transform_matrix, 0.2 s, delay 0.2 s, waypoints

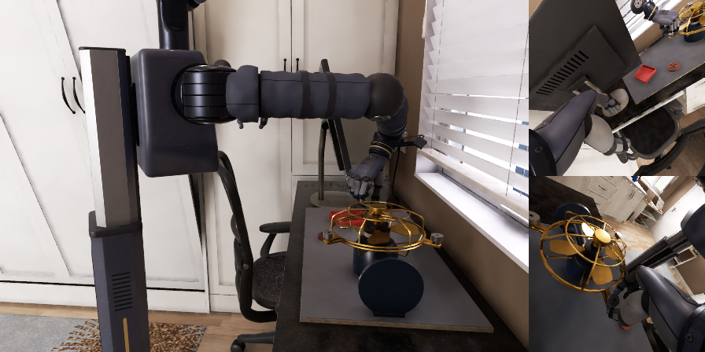R 533 -178 143, 0 0 -100, -98 -20 0, 13, tips 15 27 124, 16 65 125, 7 44 74, -10 40 66, -22 39 59. L 410 322 325, 0 0 -100, -87 49 0, 56, tips 15 -11 125, 24 -82 125, 6 -82 125, -10 -40 66, -22 -39 59. Base. Camera -117 -932 454, 41 89 -23, 91 -42 -2
right matrix: 0.195 -0.981 -0.004 0.533 -0.981 -0.195 0.000 -0.178 -0.001 0.003 -1.000 0.143; gripper: 0.013; thumb: 0.015 0.027 0.124; index: 0.016 0.065 0.125; middle: 0.007 0.044 0.074; ring: -0.010 0.040 0.066; little: -0.022 0.039 0.059
left matrix: -0.494 -0.869 -0.005 0.410 -0.869 0.494 -0.001 0.322 0.004 0.003 -1.000 0.325; gripper: 0.056; thumb: 0.015 -0.011 0.125; index: 0.024 -0.082 0.125; middle: 0.006 -0.082 0.125; ring: -0.010 -0.040 0.066; little: -0.022 -0.039 0.059
base: 0.000 0.000 0.000

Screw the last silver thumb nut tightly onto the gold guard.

right matrix: -0.542 -0.840 -0.001 0.534 -0.840 0.542 0.000 -0.179 0.001 0.001 -1.000 0.143; gripper: 0.000; thumb: 0.017 0.049 0.118; index: 0.018 0.048 0.120; middle: 0.007 0.044 0.070; ring: -0.010 0.040 0.061; little: -0.020 0.040 0.055
left matrix: -0.492 -0.870 -0.002 0.410 -0.870 0.492 0.002 0.321 -0.001 0.003 -1.000 0.326; thumb: 0.015 -0.010 0.125; index: 0.024 -0.082 0.126; middle: 0.006 -0.083 0.125; ring: -0.010 -0.041 0.065; little: -0.021 -0.039 0.059
